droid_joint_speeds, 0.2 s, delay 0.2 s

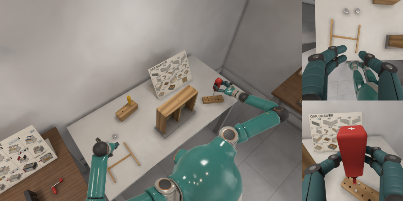R joints 106 133 -127 105 -121 -23 -57, 425 -624 237, 97 2 -24, 2 -100 1, 35, tips 0 -25 144, 12 27 146, -12 27 147. L joints 83 107 -43 117 -64 82 -48, 417 332 337, 28 -22 -94, 4 -97 24, 25, tips 0 22 146, 12 -20 147, -12 -20 147. Torso joints 450. Base. Camera -79 403 1403, 48 -35 -80, -61 -80 -2

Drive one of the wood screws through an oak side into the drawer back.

[0.00, 0.00, 0.00, 0.00, 0.00, 0.00, 0.00, 0.84, 0.000, 0.000, 0.000, 0.000, 0.000, 0.000, 0.000, 0.000, 0.000, 0.00, 0.00, 0.00, 0.00, 0.00, 0.00, 0.00, 0.80, 0.000, 0.000, 0.000, 0.000, 0.000, 0.000, 0.000, 0.000, 0.000, -0.001, 0.000, 0.000, 0.00]
